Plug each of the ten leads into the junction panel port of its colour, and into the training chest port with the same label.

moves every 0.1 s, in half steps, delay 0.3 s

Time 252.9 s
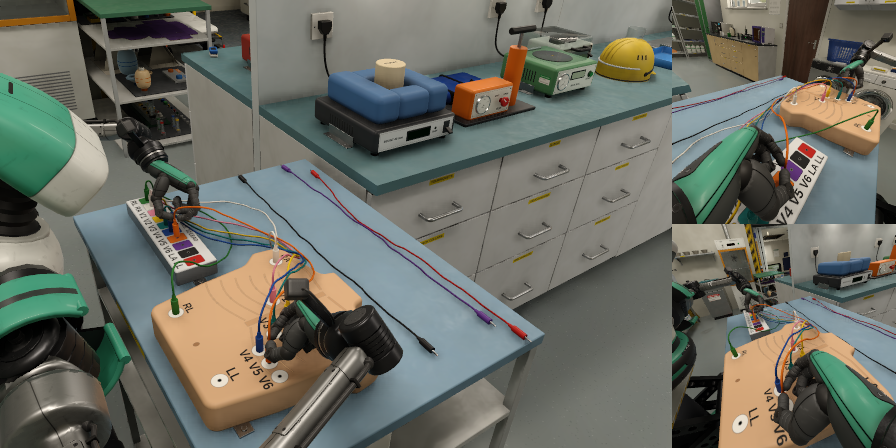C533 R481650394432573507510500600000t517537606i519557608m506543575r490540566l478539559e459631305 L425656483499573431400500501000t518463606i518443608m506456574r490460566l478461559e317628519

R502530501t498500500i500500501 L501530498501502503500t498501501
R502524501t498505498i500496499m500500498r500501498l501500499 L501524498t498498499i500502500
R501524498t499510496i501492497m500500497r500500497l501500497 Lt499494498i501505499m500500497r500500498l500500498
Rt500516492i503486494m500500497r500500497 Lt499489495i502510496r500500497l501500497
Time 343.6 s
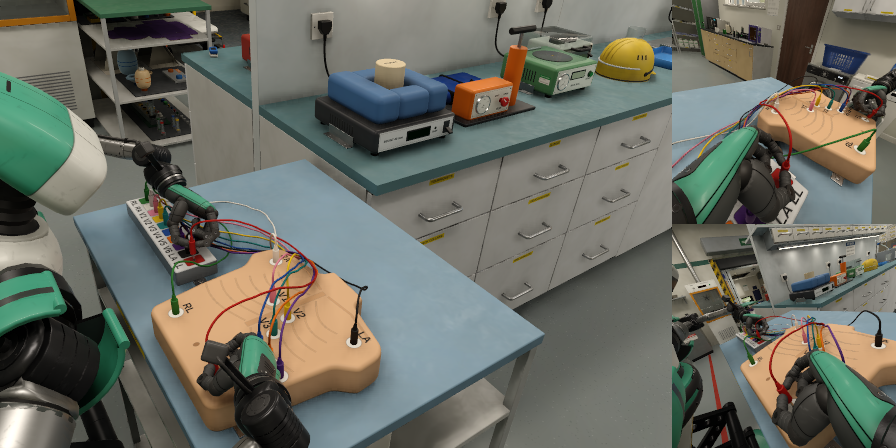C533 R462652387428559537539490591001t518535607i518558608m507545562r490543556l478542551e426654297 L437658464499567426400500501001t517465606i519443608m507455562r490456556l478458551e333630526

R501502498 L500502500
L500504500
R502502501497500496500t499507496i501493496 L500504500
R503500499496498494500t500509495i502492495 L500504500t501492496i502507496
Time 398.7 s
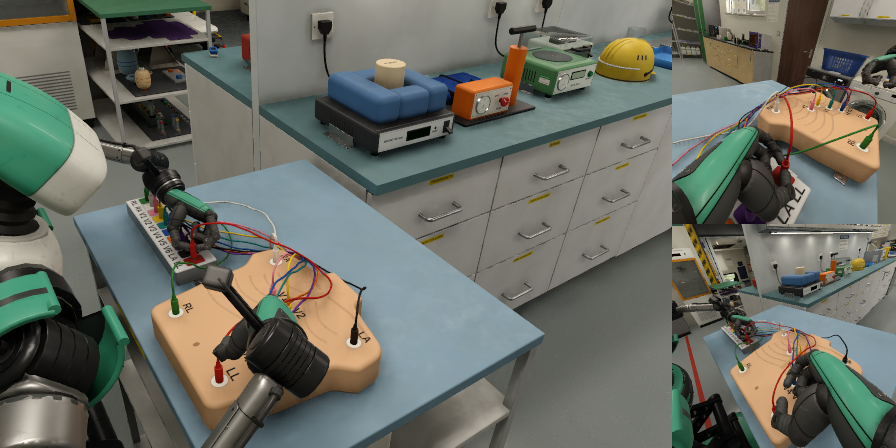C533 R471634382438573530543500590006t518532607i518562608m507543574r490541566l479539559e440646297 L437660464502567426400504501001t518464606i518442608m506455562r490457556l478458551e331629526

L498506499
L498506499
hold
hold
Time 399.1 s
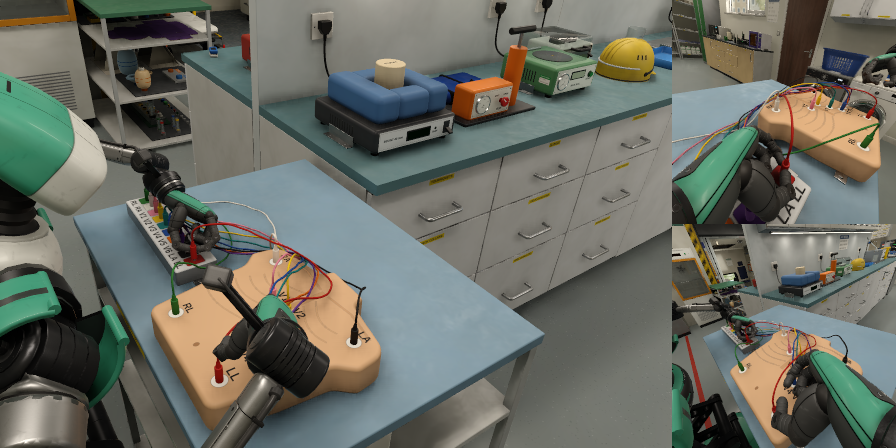C533 R471634382438573530543500590006t518532607i518562608m507543574r490541566l479539559e440646297 L437661464502567426400504501001t518464606i518442607m506455562r490457556l478458551e331629526

hold
L500500500500500500500
hold
hold
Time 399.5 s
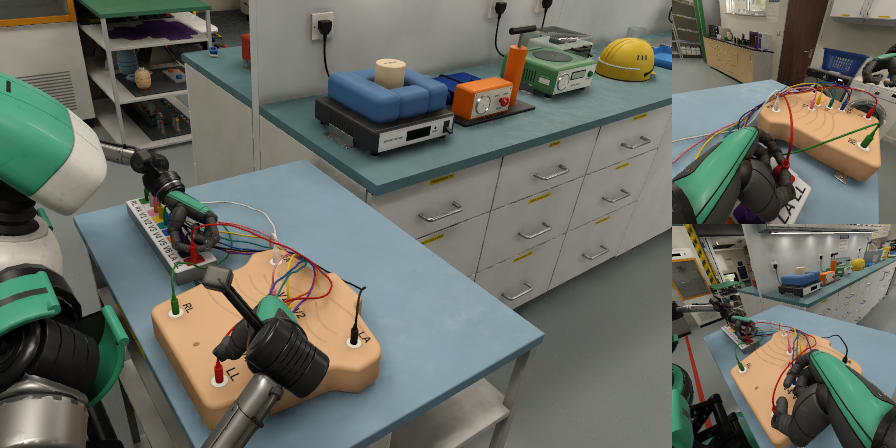C533 R471634382438573530543500590006t518532607i518562608m507543574r490541566l479539559e440646297 L437661464502567426400504501001t518464606i518442607m506455562r490457556l478458551e331629526

hold
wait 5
Lt501486492i503512493m500501503r500501502l500501501
Lt500496497i501504498m500502507r500501504l501502505
Lt499502500i498498500m500502511r500502509l501503506
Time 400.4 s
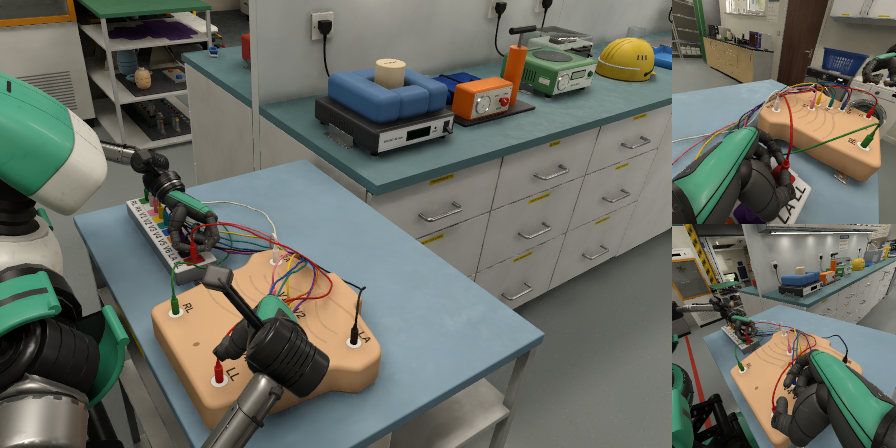C533 R471634382438573530543500590006t518532607i518562608m507543574r490541566l479539559e440646297 L437661464502568426400504501001t518464607i518442607m506455562r490457556l478458551e331629526

Lt499503500i496496500r500501505l501501507
Li498497500m500500507
L499494502502500501500m500499505r500500502l500500502
L498474508509500504500i499500500r500501503l500500501
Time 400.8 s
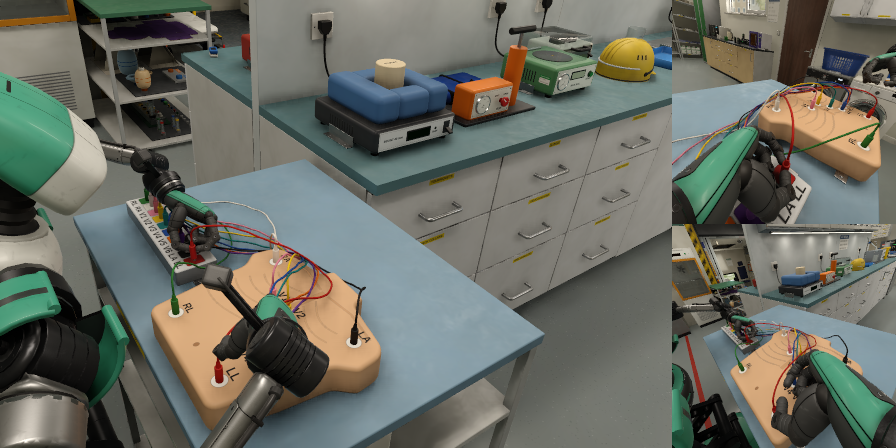C533 R471634382438573530543500590006t518532607i518562608m507543574r490541566l479539559e440646297 L437661464502568426400504501001t518465606i519441608m506457571r490459562l479461556e331629526

L499460515514500507500m499499503r500500502
L499470511511500505500m499500500r500500501
Lm500500498
L500498500
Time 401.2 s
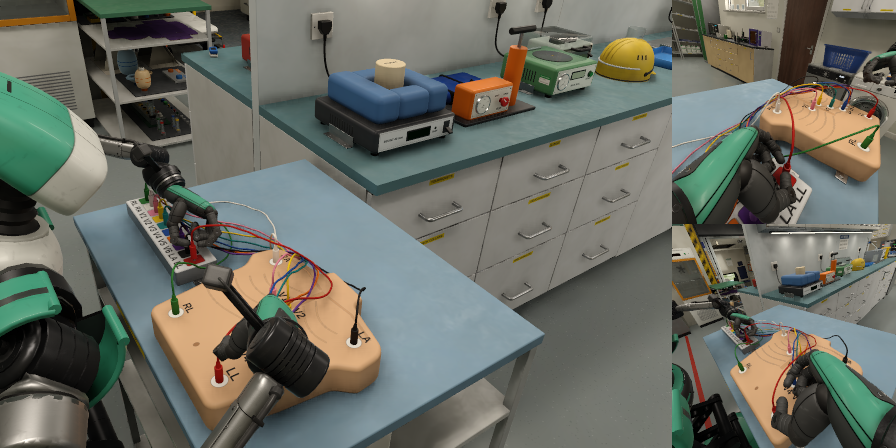C533 R471634382438573530543500590006t518532607i518562608m507543574r490541566l479539559e440646297 L437656466500572430400501501005t518467606i518439608m506456577r490460566l479461559e332627526

Lt500497500i500503500
Lt500498499i500502499m500500499
Lt501492496i502508496m500500497r500500498l500500498
L500500500t500498500i500501500m500500499r500500501l501500500
Lt501496498i501505498m500500499r500500499l500500499
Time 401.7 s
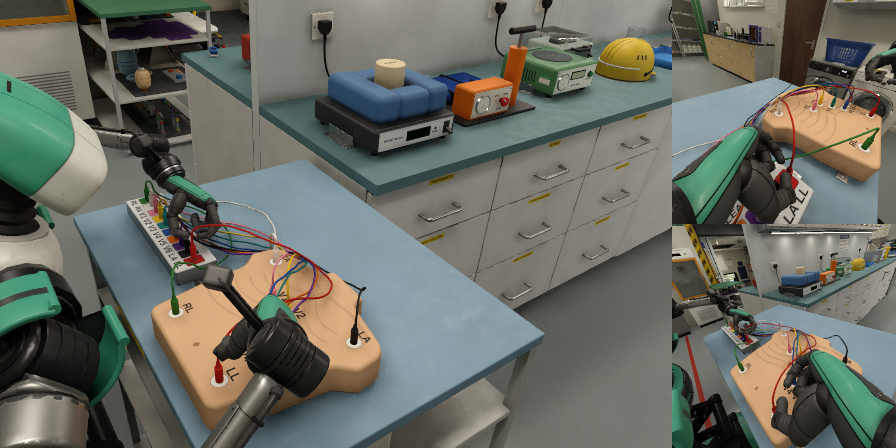C533 R471634382438573530543500590006t518532607i518562608m507543574r490541566l479539559e440646297 L437655467499573432400500501004t518467606i518440608m506456575r490460566l479461560e332627526

Lt499503502i499499502m500500501r500500501l500500501
Lt499500500i500502500
Lt500492496i501508496m500500498r500500498l501500498
Lt500500501i500499501m500500501r500500501l501500500
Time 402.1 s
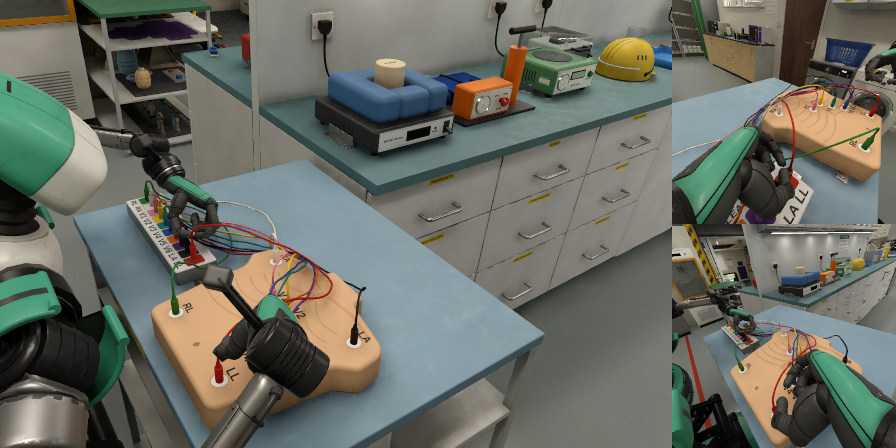C533 R471634382438573530543500590006t518532607i518562608m507543574r490541566l479539559e440646297 L437655467499573431400500501000t518461604i519445606m506456573r490460565l479461559e332627526

Lr500500501
hold
hold
L501500489
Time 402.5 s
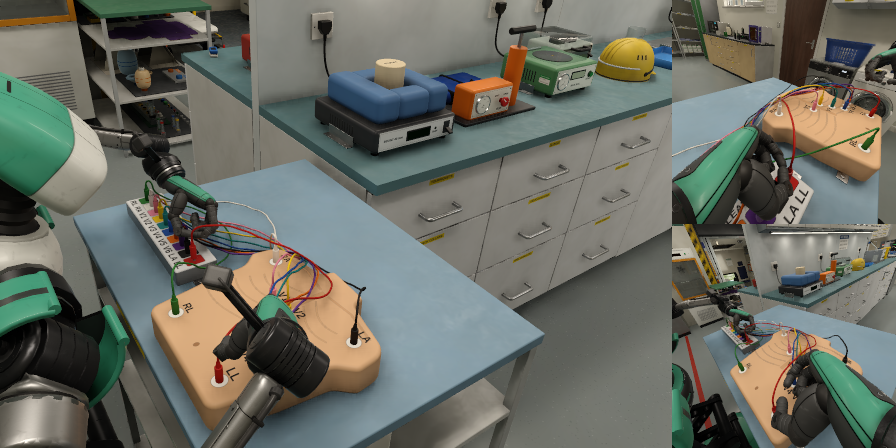C533 R471634382438573530543500590006t518532607i518562608m507543574r490541566l479539559e440646297 L437655467499573431400500501000t517460605i519446606m506456573r490460565l479461559e332627526

L499500479
L499510484
L500518496
L500522500
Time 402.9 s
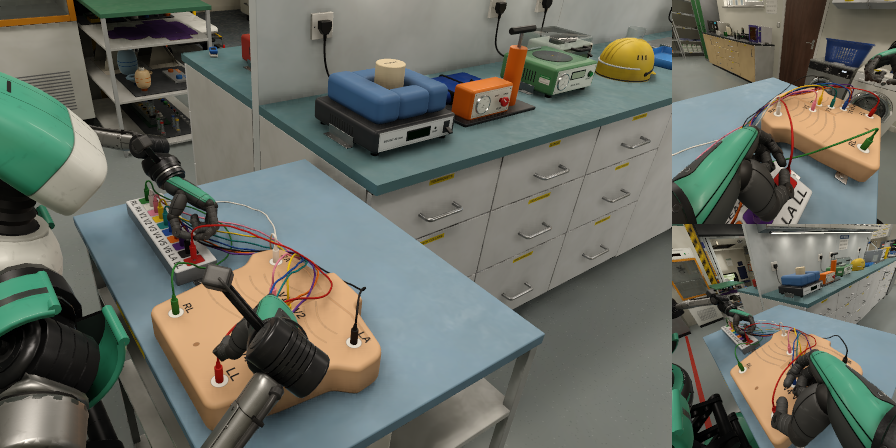C533 R471634382438573530543500590006t518532607i518562608m507543574r490541566l479539559e440646297 L437655465499573431400500501000t517462606i519444608m506456574r490460566l479461559e333627526

L499524502
L498528499t498501501i499500501
L498528499
Li499499501
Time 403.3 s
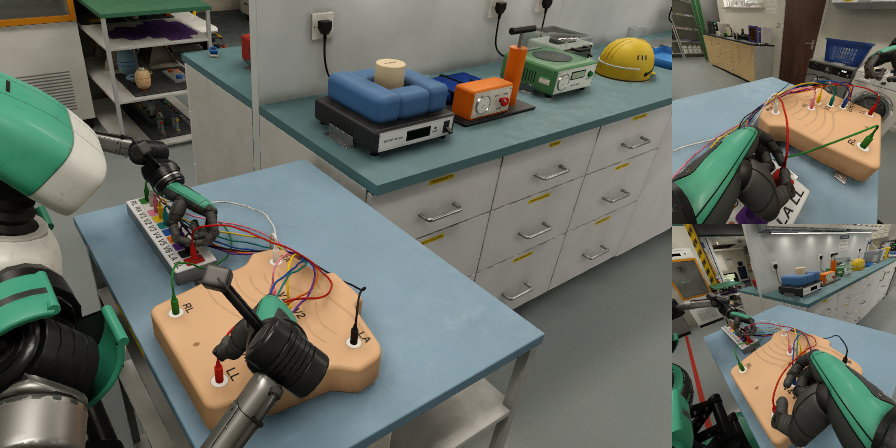C533 R471634382438573530543500590006t518532607i518562608m507543574r490541566l479539559e440646297 L437658464500573432400501501000t519463605i519443607m506456574r490460566l479461559e333628526

L497524501501500503500t499496499i501504499m500500498r500500499l500500499
Lt500490496i502509496m500500497r500500497l500500497
L499522502t500484492i502514493m500500497
Lt500481490i502517491m500500497r500500497l501500497
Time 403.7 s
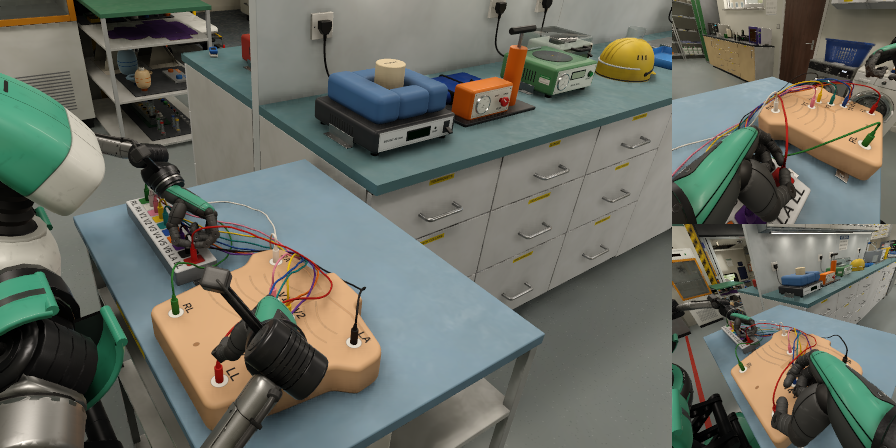C533 R470634381438573530543499590006t518532607i518562608m507543574r490541566l479539559e440646297 L437659464500573432400501501000t519463604i519443606m506456574r490460566l479461559e333628526

Lt500480489i502518490m500500497r500500497
Lm500500497l501499498
R504496502 L500518500t500481490i502517491r500500498l500500498
R509484500 L500510500t499487494i501512495m500500501r500500501l501500500
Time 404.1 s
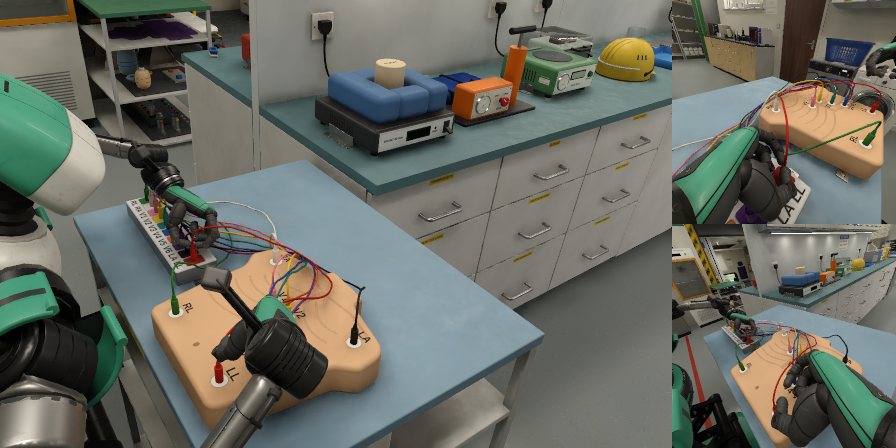C533 R470634381438573530543500590006t518532607i518562608m507543574r490541566l479539559e440646297 L437659464501573432400501501000t521462604i520443605m506456570r490460562l479461556e333628526

R514474498 L500500500t498498499i500502499m500500504r500500503l501501502
R516468494 L499492497t496505501i497495501m500500506r500500504l500500505
R515468492 L500480500t496507502i495493501r500499503
R512470493 L499464511i497494502r500500502
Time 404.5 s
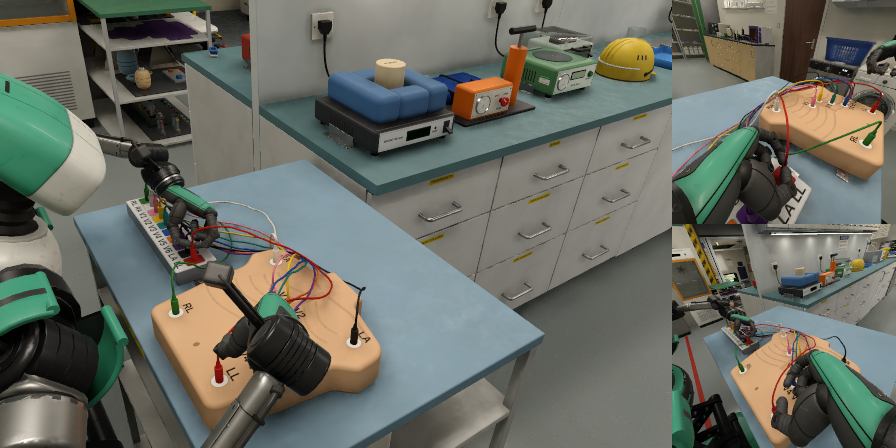C533 R472631381439573530543500590006t518532607i518562608m507543574r490541566l479539559e441645297 L437659464500573432400500501000t521462605i523444607m506456569r490460561l479461555e333628526

R511474496498500499500 L498454521t500502501i499498501r500500502l500500501
R505484498 L499448539
L502442552
L501438554
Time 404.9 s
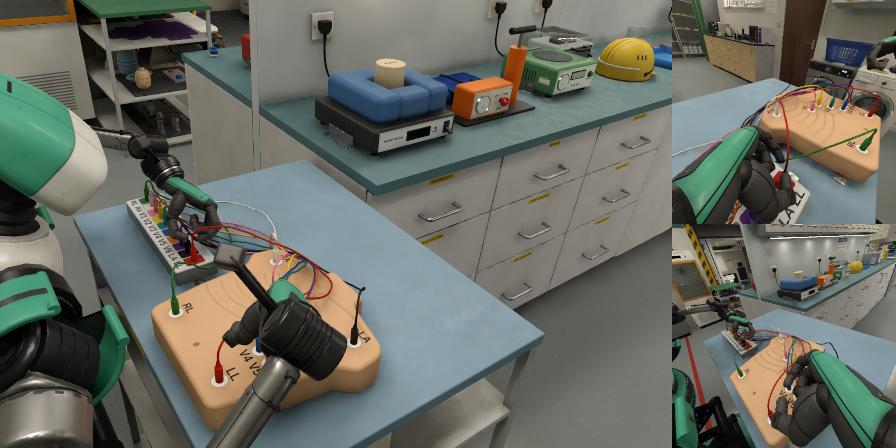C533 R475625380439573530543500590006t518532607i518562608m507543574r490541566l479539559e445642298 L437654466500573432400500501007t517468607i518438608m506456574r490460565l479461559e333627526

L500436547
L501434538e505482503
L501436530
L500448522
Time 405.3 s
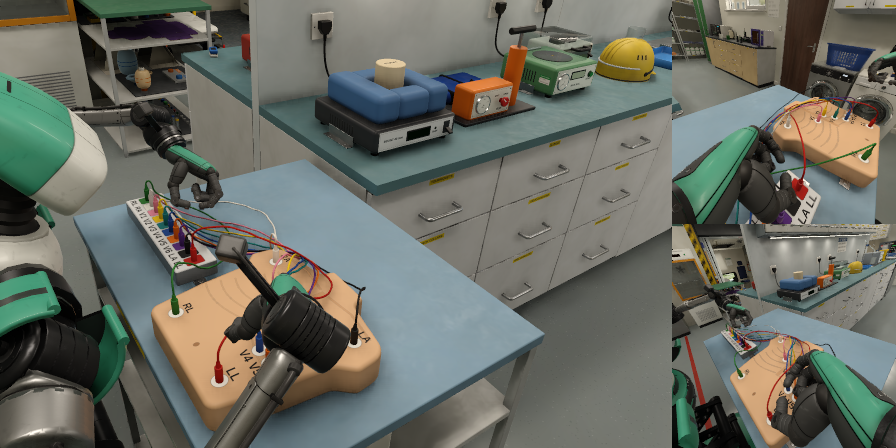C533 R475624380439573529543500590006t518532607i518562608m507543574r490541566l479539559e446641299 L437641476500573432400500501006t517468607i518438608m506456574r490460566l479461559e332625526

L499464515
R500500500 L500480509
hold
hold
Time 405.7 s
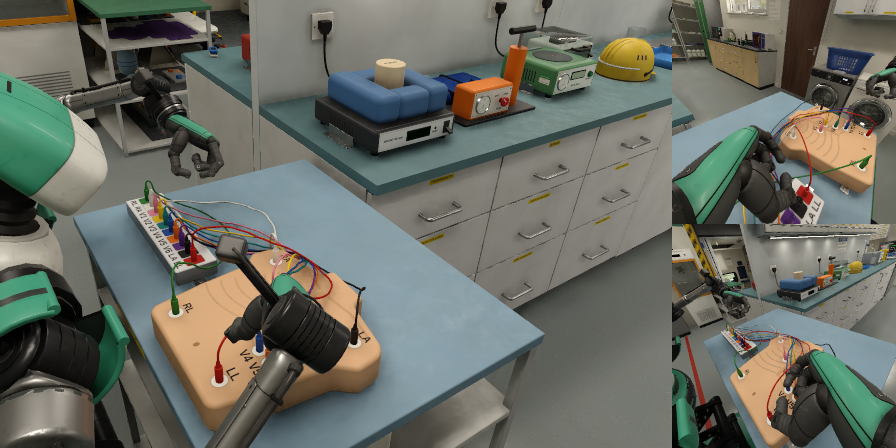C533 R475624380439573529543500590006t518532607i518562608m507543574r490541566l479539559e446641299 L437628483499573432400500501006t518468607i518438608m506456574r490460566l479461559e334622526

hold
hold
hold
L500502500
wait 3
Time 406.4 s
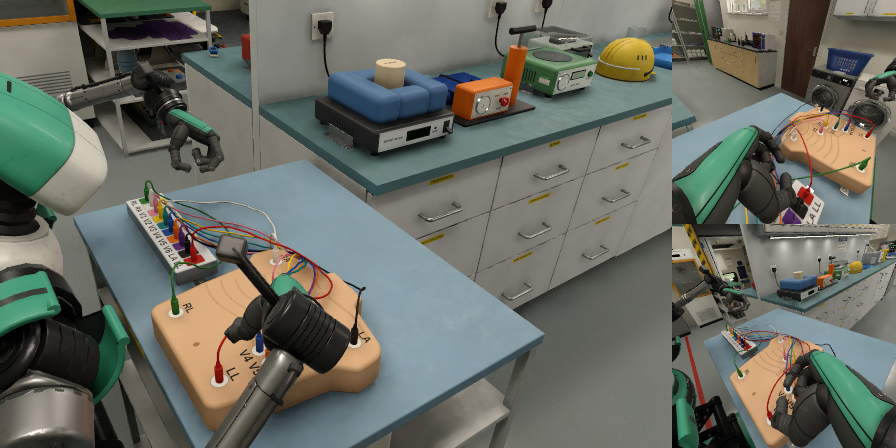C533 R475624380439573529543500590006t518532607i518562608m507543574r490541566l479539559e446641299 L437627483499573432400500501006t518468607i518438608m506456574r490460566l479461559e334622526

hold
hold
hold
hold
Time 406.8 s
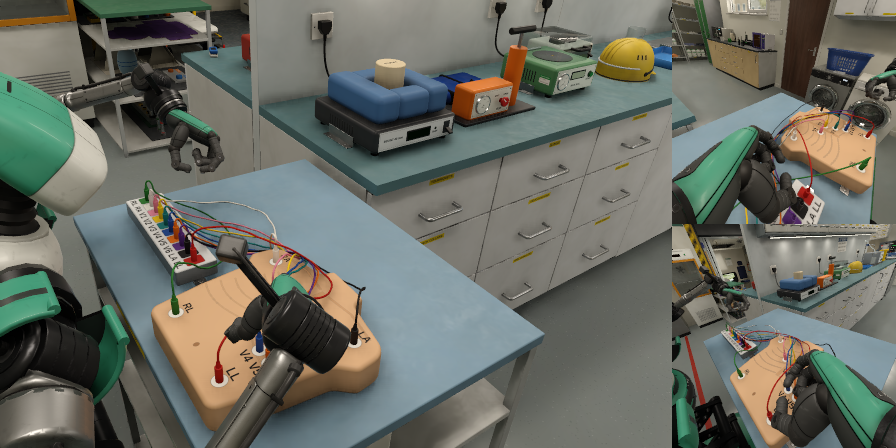C533 R475624380439573529543500590006t518532607i518562608m507543574r490541566l479539559e446641299 L437627483499573432400500501006t518468607i518438608m506456574r490460566l479461559e334622526

hold
hold
hold
hold
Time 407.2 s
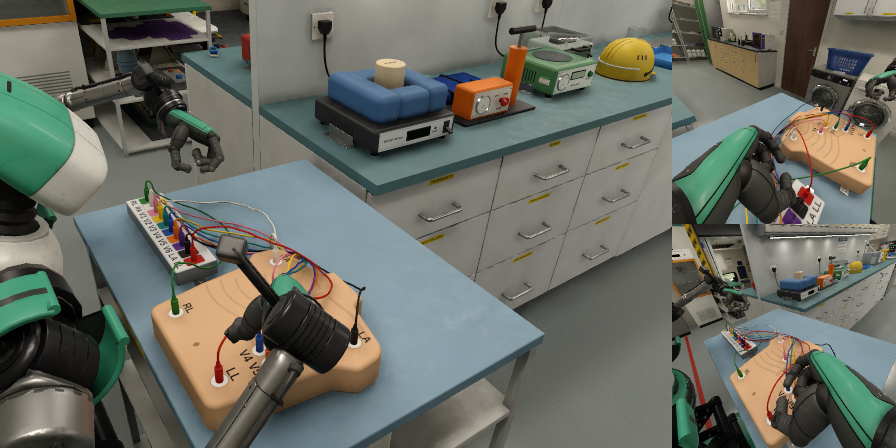C533 R475624380439573529543500590006t518532607i518562608m507543574r490541566l479539559e446641299 L437627483499573432400500501006t518468607i518438608m506456574r490460566l479461559e334622526

done
